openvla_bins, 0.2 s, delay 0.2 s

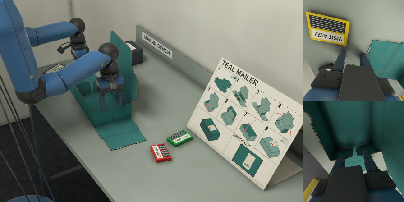R -155 15 1764, 0 84 54, 91 -23 35, 58. L -331 -141 2138, -1 84 54, 42 50 -76, 46. Base. Camera 1055, 1 -84 -54

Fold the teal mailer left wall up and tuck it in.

128 129 128 128 128 128 160 129 130 125 128 127 127 125 128 128 128
